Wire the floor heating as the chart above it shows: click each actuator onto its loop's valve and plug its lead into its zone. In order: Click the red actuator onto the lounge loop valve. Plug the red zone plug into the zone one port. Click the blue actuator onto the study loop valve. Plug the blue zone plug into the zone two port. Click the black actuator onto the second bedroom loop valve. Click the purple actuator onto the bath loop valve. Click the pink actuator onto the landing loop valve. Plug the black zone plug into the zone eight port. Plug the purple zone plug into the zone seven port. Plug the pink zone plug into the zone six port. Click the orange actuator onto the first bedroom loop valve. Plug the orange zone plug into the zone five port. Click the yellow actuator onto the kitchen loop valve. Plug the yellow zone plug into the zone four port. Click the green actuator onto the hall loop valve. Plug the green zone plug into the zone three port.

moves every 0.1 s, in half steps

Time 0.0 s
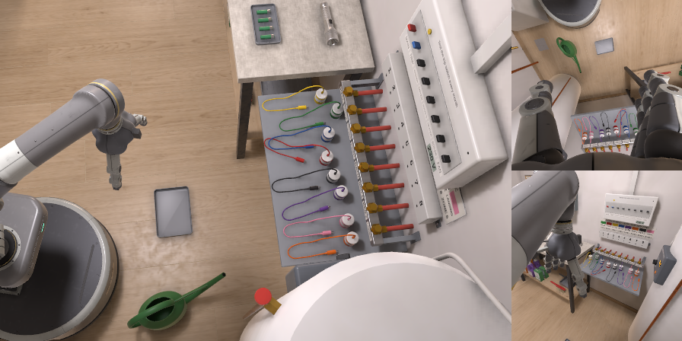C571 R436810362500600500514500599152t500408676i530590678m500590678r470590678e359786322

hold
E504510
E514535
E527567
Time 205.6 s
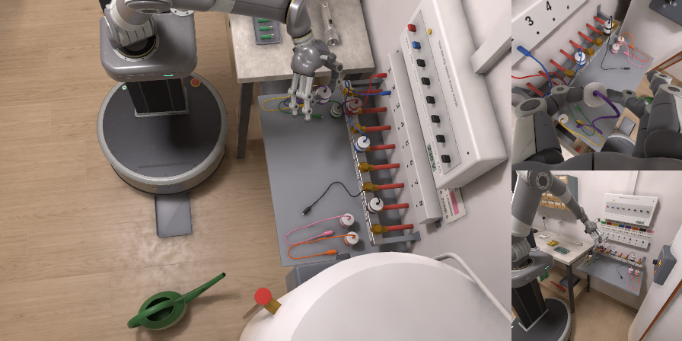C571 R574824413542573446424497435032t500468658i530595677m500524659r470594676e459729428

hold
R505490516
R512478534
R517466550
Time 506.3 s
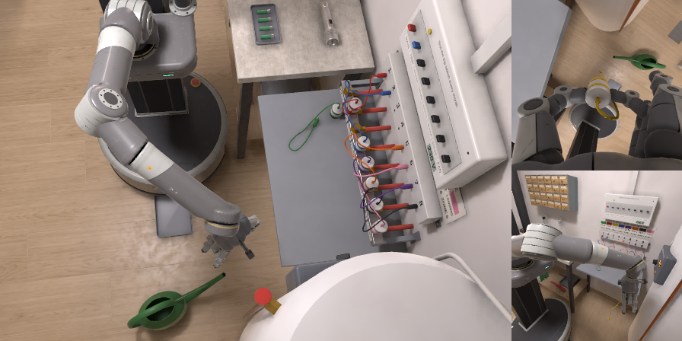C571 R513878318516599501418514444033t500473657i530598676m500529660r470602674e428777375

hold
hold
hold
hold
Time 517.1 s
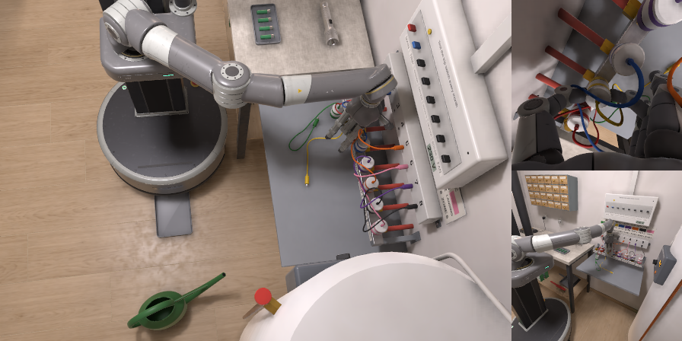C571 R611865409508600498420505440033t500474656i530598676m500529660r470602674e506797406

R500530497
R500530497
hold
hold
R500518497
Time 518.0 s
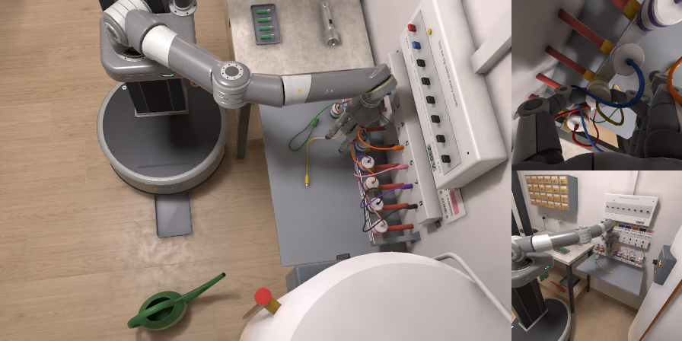C571 R611865409508600498421505439033t500474656i530598676m500529660r470602674e506798406

hold
R499496498
hold
hold
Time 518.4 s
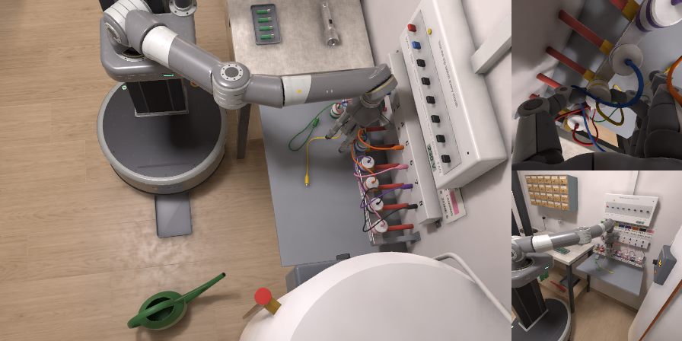C571 R611864409508600498420505440033t500474656i530598676m500529660r470602674e506798406

R500496500
R500494500
R500494500
hold
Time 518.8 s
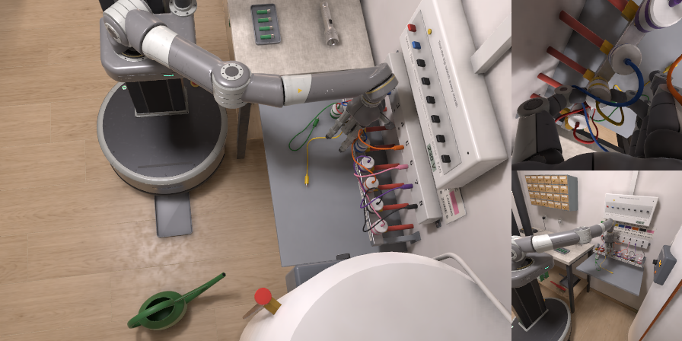C571 R611863409508600498420505440033t500474656i530598676m500529660r470602674e506797406

hold
hold
R499488498
R499480498
R498492501
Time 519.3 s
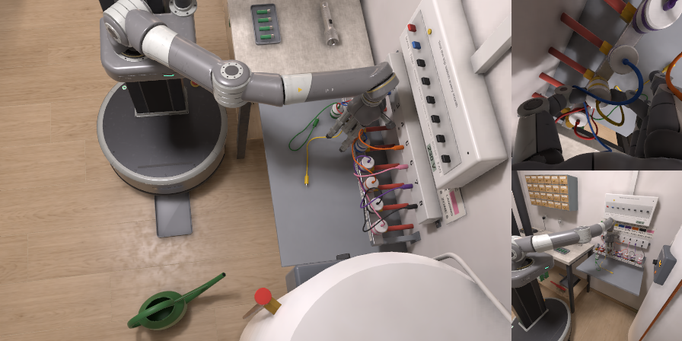C571 R611861409508600498420505440033t500474656i530598676m500529660r470602674e506796406

R500512503
R500522500
R500522500
R499524498
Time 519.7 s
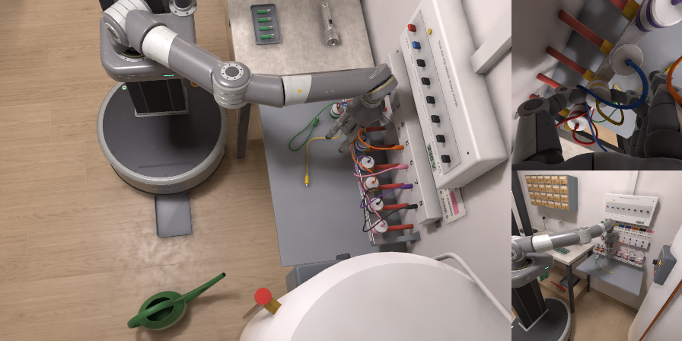C571 R611865409508600498420505440033t500474656i530598676m500529660r470602674e507798406

R499526498
R500534497
R500542497
R499542498
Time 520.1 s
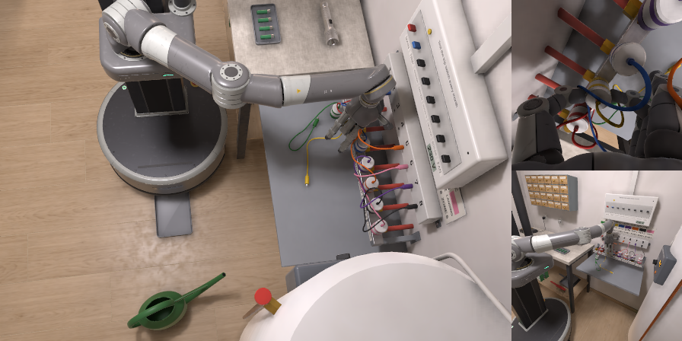C571 R611866409509600498421506440033t500473655i530598676m500530659r470602674e506798406

hold
R500540497t500519493i500500499m500466483r500506496
hold
R500538497i500499500
R500526497i500497501
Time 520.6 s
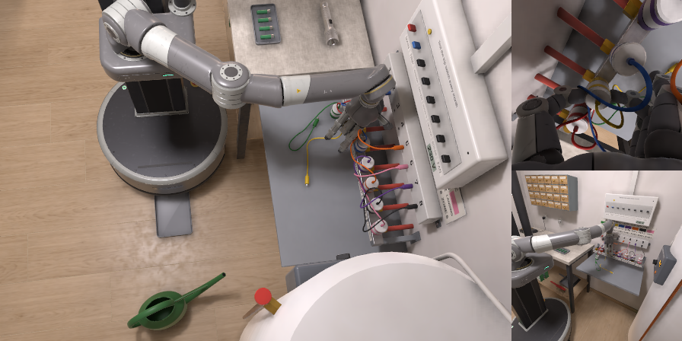C571 R610866409509600498421506440033t500473655i530597675m500530658r470603673e506798406

R500514497
R500500497
R500490497
R500488497
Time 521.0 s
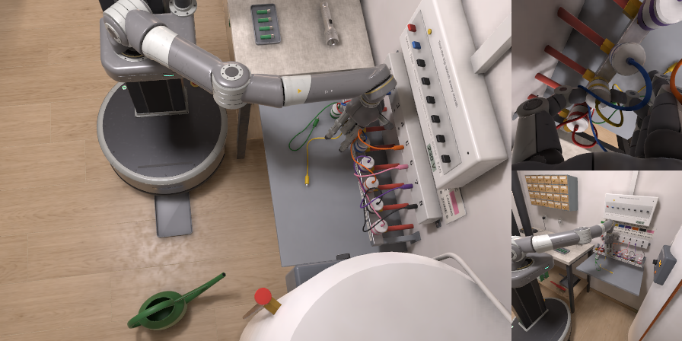C571 R610865409508600498421505439033t500473656i530595676m500529660r470603673e506797406

hold
hold
R500496497t500519491i500501500
R500500497t500512495i500508496m500475488r500510494
Rt500499501i500517491m500492498r500517488
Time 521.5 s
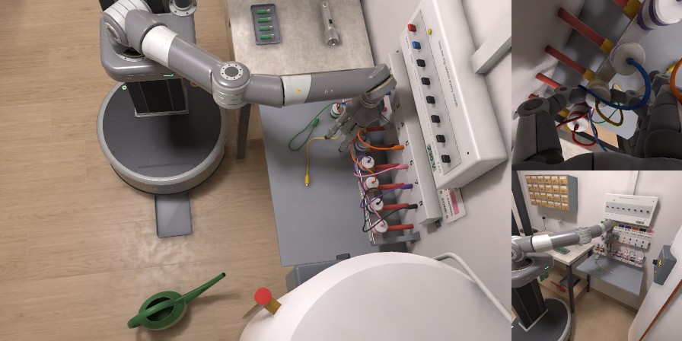C571 R610865409508600498421505439033t500473657i530599674m500529660r470607671e506797406

R500500500t500489504i500526483m500506503r500514490
Rt500488504i500519487m500508503r500515488
R502502499t500488504i500513490m500509503
Rt500494501i500507495m500505501
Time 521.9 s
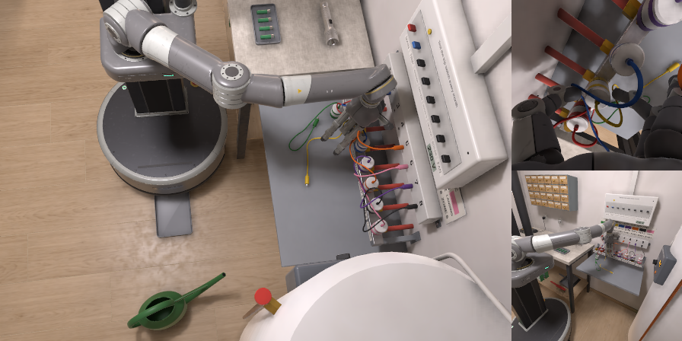C571 R611865409508600498420505440053t500461661i530622659m500537664r470623658e506797406

Rt500498500m500501500
hold
hold
Rt500500501
R498494501502500499500t500500501
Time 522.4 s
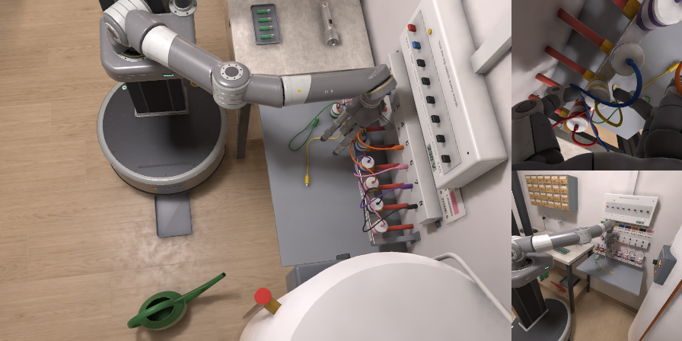C571 R610865409508600498421505440054t500461661i530624658m500537664r470625657e506797406

R497482500503500498500
R496472498505500493500
R492468499507500492500e476494473
R489470499508500491500
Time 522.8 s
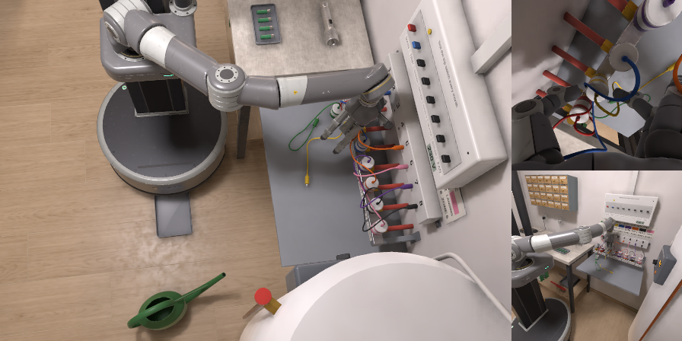C571 R610860409512599502421511440053t500461662i530623658m500537664r470625657e503795402

R489476499508500491500
R490484500505500493500
R494492502
R498496501
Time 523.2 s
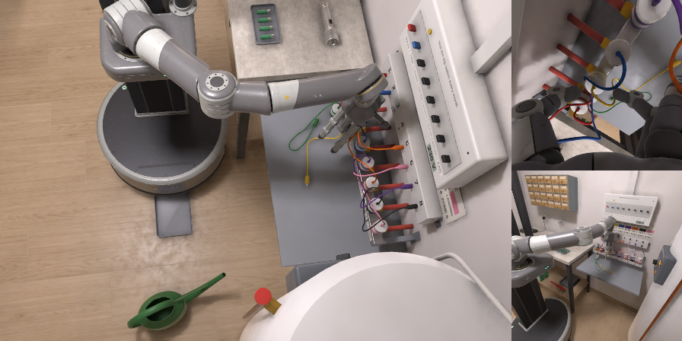C571 R608856409517598505421517441053t500461662i530623658m500537664r470625657e498794397

Rt500500499
hold
R490494500t500499499
R475490497
